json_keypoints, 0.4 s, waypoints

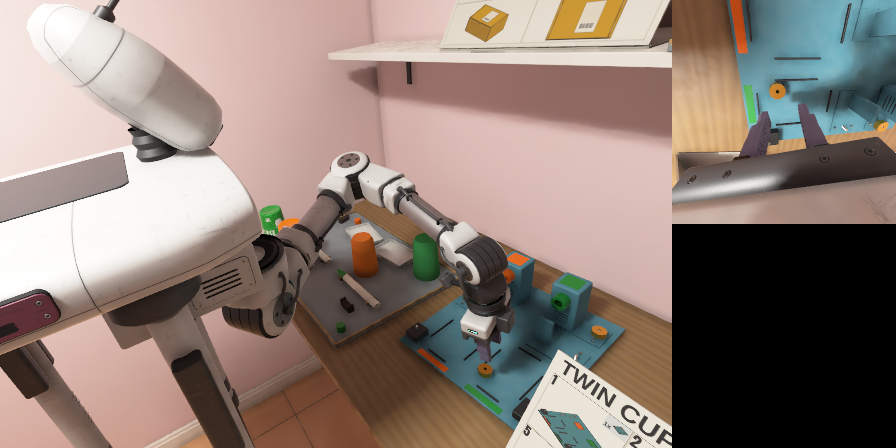R 606 -201 900, 16 0 -99, 93 33 15, 37. Base. Camera 155 -567 1508, 37 80 -48, 86 -48 -15
{"arm": {"points": [586.8, -201.2, 1018.8, 579.6, -210.8, 896.0, 633.1, -191.6, 904.9]}, "base": [0.0, 0.0, 0.000]}

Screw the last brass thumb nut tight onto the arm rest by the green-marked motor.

{"arm": {"points": [586.4, -200.9, 1019.8, 579.3, -210.6, 897.0, 632.7, -191.4, 905.9]}, "base": [13.8, -37.1, 0.000]}
